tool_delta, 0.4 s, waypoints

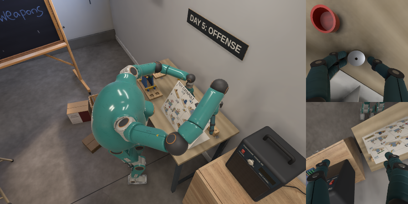R 277 775 561, 0 100 0, -8 0 100, 126, tips 0 -75 146, 12 74 147, -12 74 147. L 289 1187 1088, -1 100 0, 89 1 -45, 49, tips 0 34 146, 12 -33 147, -12 -32 147. Base. Camera 1204, 0 75 66, 100 1 0

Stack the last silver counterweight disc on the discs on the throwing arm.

R500500500i500500500m500500500 L500500502500500500492t500495500i500506500m500506500
